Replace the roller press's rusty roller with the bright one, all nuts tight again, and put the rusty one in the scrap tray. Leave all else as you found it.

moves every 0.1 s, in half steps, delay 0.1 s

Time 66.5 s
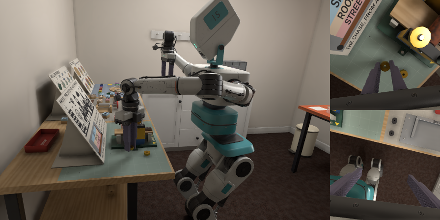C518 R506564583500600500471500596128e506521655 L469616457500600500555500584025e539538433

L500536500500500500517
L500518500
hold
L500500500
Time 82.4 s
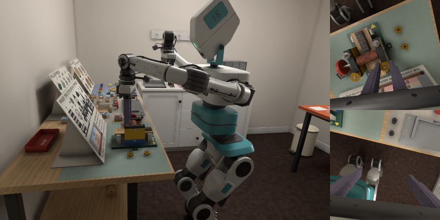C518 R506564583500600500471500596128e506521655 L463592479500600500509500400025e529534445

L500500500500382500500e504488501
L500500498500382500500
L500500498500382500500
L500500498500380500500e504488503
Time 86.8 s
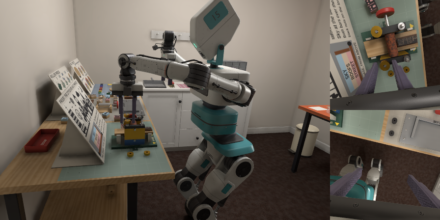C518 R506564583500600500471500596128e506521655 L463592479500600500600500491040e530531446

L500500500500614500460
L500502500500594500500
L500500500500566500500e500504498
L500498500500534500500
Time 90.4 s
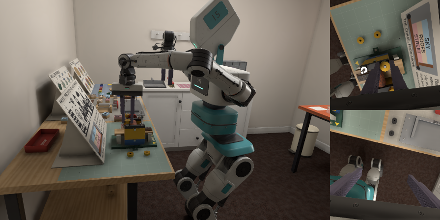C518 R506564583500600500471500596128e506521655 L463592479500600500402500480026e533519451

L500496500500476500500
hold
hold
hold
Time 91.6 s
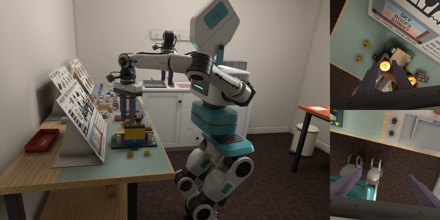C518 R506564583500600500471500596128e506521655 L463591479500600500435500576040e532523449

L500500500500620500500e495514495
L500500500500618500500
L500500500500618500500
L500500500500618500500e496512497
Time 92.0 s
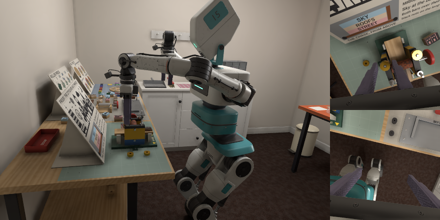C518 R506564583500600500471500596128e506521655 L463591479500600500519500598040e531527447

L500500498500618500500
L500498500500618500500e496510497
L500500500500618500500
L500502500500618500500e498510498
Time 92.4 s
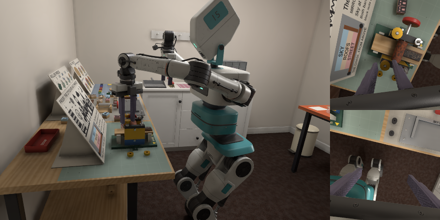C518 R506564583500600500471500596128e506521655 L463591479500600500583500556040e531529447

L500502500500618500500
L500500500500618502500
L500500500500618502500e499508496
L500500500500618500500
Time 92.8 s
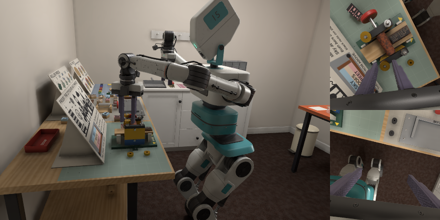C518 R506564583500600500471500596128e506521655 L463591479500600500591500459040e530532445

L500500502500618500500
L500502500500618500500e500506498
L500500498500618500500
L500498500500618500500
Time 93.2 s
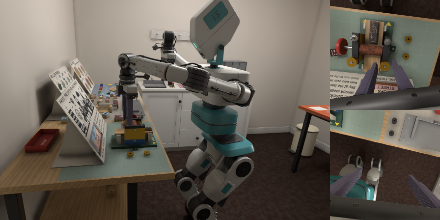C518 R506564583500600500471500596128e506521655 L463591479500600500525500403040e529534445

L500500502500612500460e500508498
L500500500500574500500
L500500500500530500500
L500500500500508500500
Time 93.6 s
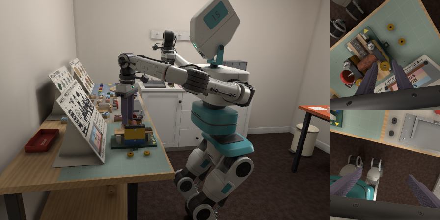C518 R506564583500600500471500596128e506521655 L463591479500600500470500405028e529535445

hold
hold
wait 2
L500500500500450500500
L500500500500400500500e502492500
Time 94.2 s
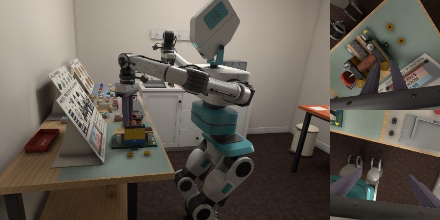C518 R506564583500600500471500596128e506521655 L463591479500600500469500405026e529535445

L500500500500384500500
L500500500500382500500e504488501
L500500500500382500500
L500500498500382500500
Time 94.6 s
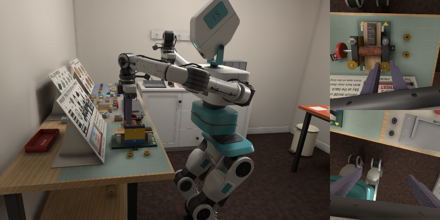C518 R506564583500600500471500596128e506521655 L463591479500600500548500412026e529534445

L500500498500382500500e502488502
L500500498498382500500
L500500498498382500500
L500500498500382500500e501486504
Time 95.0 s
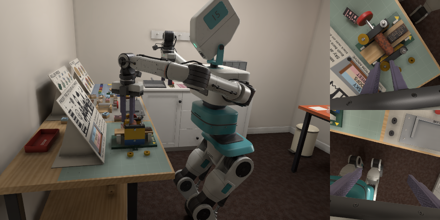C518 R506564583500600500471500596128e506521655 L463591479500600500598500482026e530531446

L500500498500382500500
L500500498500382500500e503484505
L500500498500382500500
L502498498500382500500
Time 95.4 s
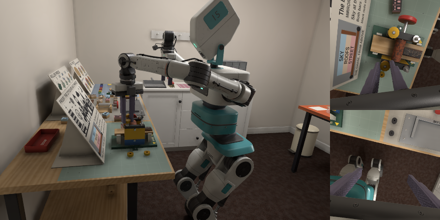C518 R506564583500600500471500596128e506521655 L463591479500600500575500566026e531529446

L502498498500382498500e503484507
L502498498500382498500
L502496498500382500500e503482509
L502496500500382500500
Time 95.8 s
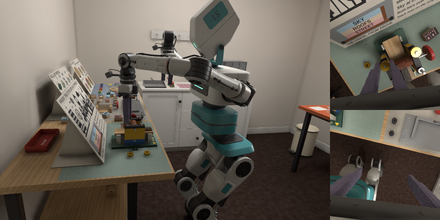C518 R506564583500600500471500596128e506521655 L463591479500600500485500599026e532525448

L502496500500380500500e503482509
L502494500500382500500
L502494500500382500500e504480511
L502494500500382500500
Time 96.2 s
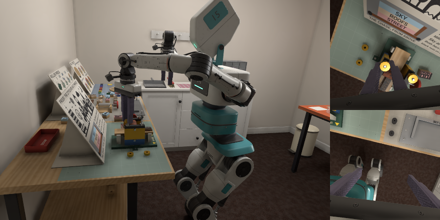C518 R506564583500600500471500596128e506520654 L463591479500600500419500559026e532522449

L502494500500382500500e504478513
L500494500500382500500
L500494500500382500500e504478515
L500496500500390500500
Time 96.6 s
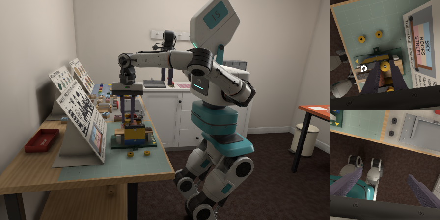C518 R506564583500600500471500596128e506520655 L463591479500600500403500474026e533518452

L500500502500432500500
L500502502500476500500
L500500500
hold
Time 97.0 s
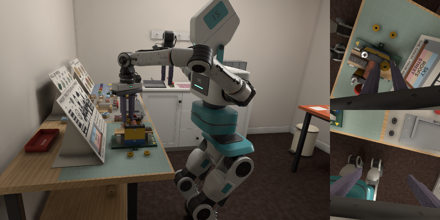C518 R506564583500600500471500596128e506520655 L463591479500600500430500428026e533516454

L500496500
L500480500
L500464498500508500500
L496466487500542500500e504496501
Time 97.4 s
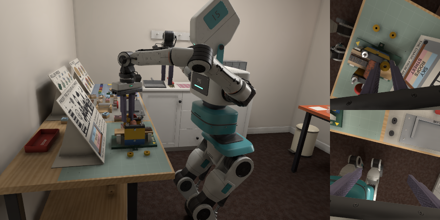C518 R506564583500600500471500596128e506520655 L463588479500600500430500429026e533515454

L492478476500582500500e501510492
L486494461500604500500e497522483
L484508451500612500500e493530481
L484522451500616500500e491534480
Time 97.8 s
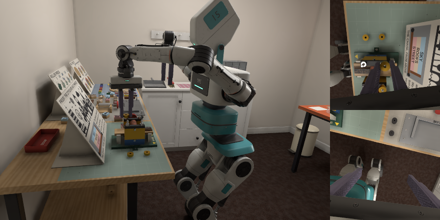C518 R506564583500600500471500596128e506521655 L461584474500600500404500474026e533517452

L486532459500616500500e493534483
L490544472500616500500e493534483
L491552478500618500500e492536485
L493556481498618500500e497538483
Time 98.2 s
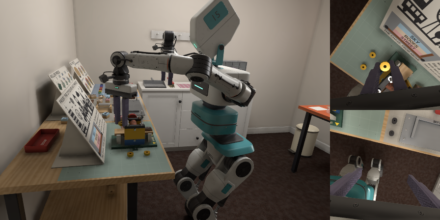C518 R506564583500600500471500596128e506521655 L458592464500600500425500566026e531527447

L493558479498616502500e495538483
L493556481500616500500e496536487
L493554481500612500500e496536489
L495546483500594500500e497530491
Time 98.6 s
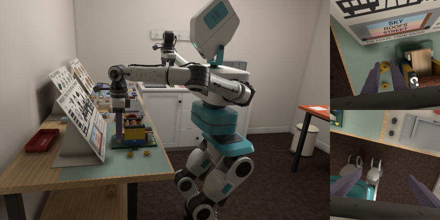C518 R506564583500600500471500596128e506521655 L457605460500600500503500600026e530535444

L496534487500570500500e497520495
L497516493500540500500
hold
hold
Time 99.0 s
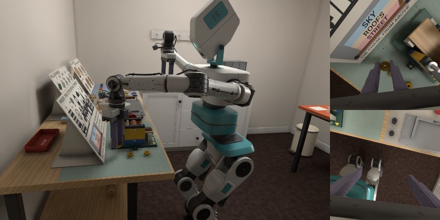C518 R506564583500600500471500596128e506521655 L456611458500600500546500589026e529538444

hold
L500526502
L500550502
L500552500
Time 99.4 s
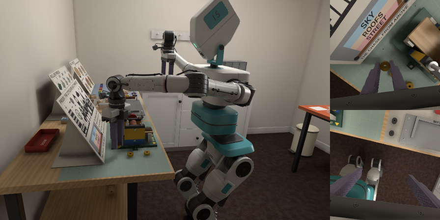C518 R506564583500600500471500596128e506521655 L456615458501600500546500589026e529541443

L500536500500500502516
L500518502
L500506500500500500500
hold
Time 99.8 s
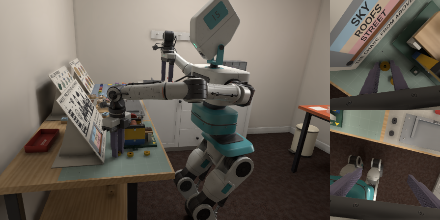C518 R506564583500600500471500596128e506521655 L456621458500600500546500589039e529543443

hold
hold
L500470500500514500500
L500438502500534500500
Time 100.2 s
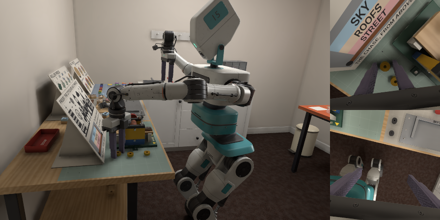C518 R506564583500600500471500596128e506521655 L456619458500600500549500587042e529542443

L501416506500564500500e505462507
L502408512500594500500e500460512
L501406516500610500500e500464514
L501410518500612500500e497468518
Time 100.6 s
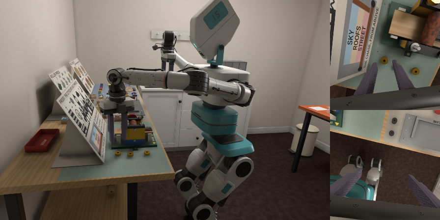C518 R506564583500600500471500596128e506521655 L456599460500600500592500540042e530534445

L501422529500612500500e494472521
L501438541500614500500e492478525
L503464559498614500500e490486525
L506484578498614500500e488494524
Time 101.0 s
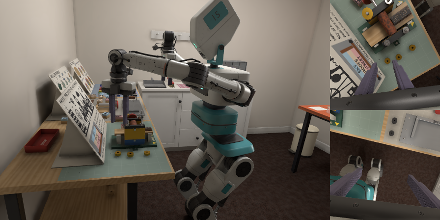C518 R506564583500600500471500596128e506521655 L456586469500600500590500457042e528530450

L506496586500614500500e484500526
L506500588500614498500e483502532
L506500590500612500500e480502535
L506500590502608500500e480504537
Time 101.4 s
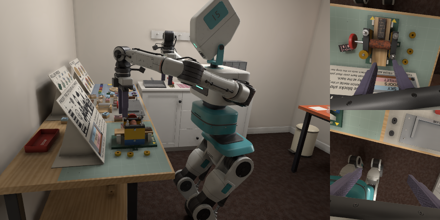C518 R506564583500600500471500596128e506521655 L457585486500600499536499407042e525529455

L504500574502590500500e482504534
L503500553500568500500e488502526
L502498527500538500500
hold
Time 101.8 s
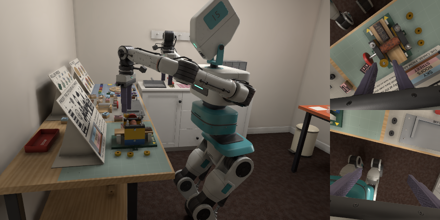C518 R506564583500600500471500596128e506521654 L458585501500600499474499404042e521530463

L500500500
hold
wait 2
L498502498
hold
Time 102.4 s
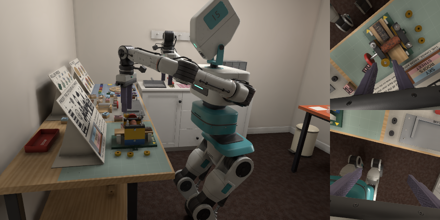C518 R506564583500600500471500596128e506521655 L458585501500600500474500404042e521530462

hold
hold
L500518500
L500536500
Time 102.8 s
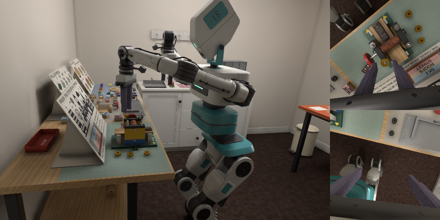C518 R506564583500600500471500596128e506521655 L458586501500600500474500404042e521531462

L500538498
L500528500500500500460
L502514500500500500460
L500504500500500500460
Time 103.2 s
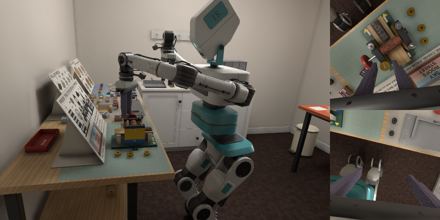C518 R506564583500600500471500596128e506521655 L458593501500600500474500404036e521534460

L500500500500500500464
hold
hold
L500500500500494500500
L498500500500460500500
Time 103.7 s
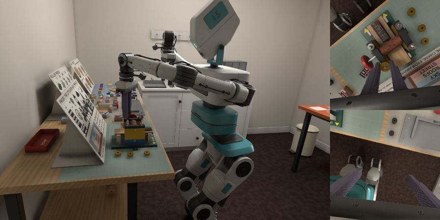C518 R506564583500600500471500596128e506521655 L458593501500600500475500403025e521534460

L498500500500430500500e501490504
L500500500500448500500
hold
L500500500500496500500
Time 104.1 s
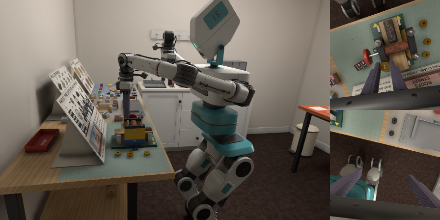C518 R506564583500600500471500596128e506521655 L458593501500600500509500400025e521533461

hold
hold
L500500500500452500500
L500500500500402500500e502490502
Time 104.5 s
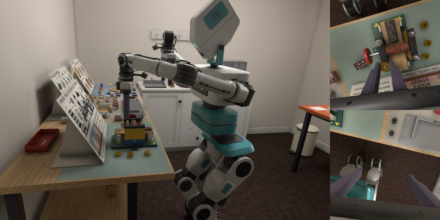C518 R506564583500600500471500596128e506521655 L458593501500600500515500401025e521533461

L500500500500382500500
L500500498500382500500
L500500498500382500500e504486503
L500500498500382500500
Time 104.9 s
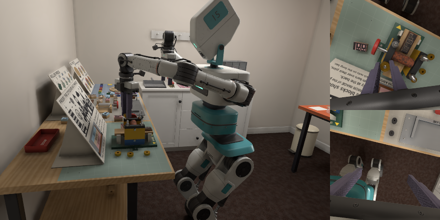C518 R506564583500600500471500596128e506521655 L458593501500600500585500448025e522530461

L500500498500382500500
L500500498500380500500e503484505
L500500498500380500500
L500500498498382500500
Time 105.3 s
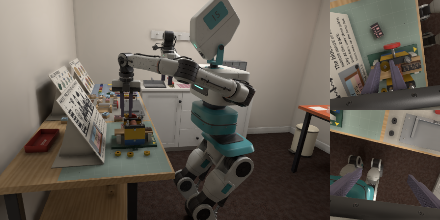C518 R506564583500600500471500596128e506521655 L458593501500600500597500524025e522528462

L502500498498382500500e505484507
L502500498500382500500
L502500498500382500500e505482509
L502500498500382498500
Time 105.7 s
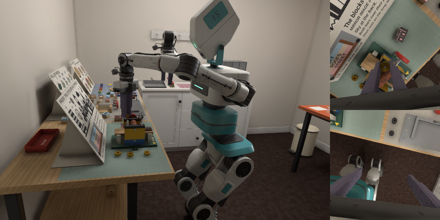C518 R506564583500600500471500596128e506521655 L458593501499600500531500595025e523524464

L502500498500382498500e504482511
L502500500500380500500
L502500500500380500500
L502500500500382500500e506482511
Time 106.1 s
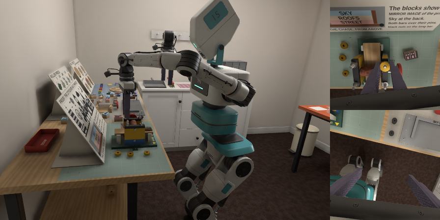C518 R506564583500600500471500596128e506521654 L458593501500600500455500589025e524522465

L502500500500382500500
L502500500500382500500
L502500500500382500500
L502500500502382500500
